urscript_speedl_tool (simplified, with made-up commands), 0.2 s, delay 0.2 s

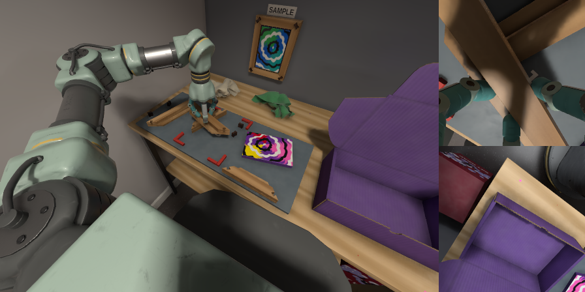R 494 198 -11, 0 100 0, -88 0 48, 142, tips 0 -82 147, 71 41 147, -71 41 147. L -60 405 490, 0 100 0, 77 0 64, 36, tips 0 29 147, 21 -13 146, -21 -13 146. Base. Head 29 50. Camera 491, 0 77 64, 100 0 0

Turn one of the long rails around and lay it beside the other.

right: speedl(in_tool([0.000, 0.000, 0.000, 0.00, 0.00, 0.00]), a=5)
right: rq_move(0)
right: set_thumb([0.000, 0.000, 0.000])
right: set_index([0.000, 0.000, 0.000])
right: set_middle([0.000, 0.000, 0.000])
left: speedl(in_tool([0.077, 0.021, -0.002, 0.01, 0.00, -1.42]), a=5)
left: rq_move(216)
left: set_thumb([0.000, 0.000, 0.000])
left: set_index([0.000, 0.000, 0.000])
left: set_middle([0.000, 0.000, 0.000])
set_base([0.000, 0.000, 0.00])
set_head([0.00, 0.00])
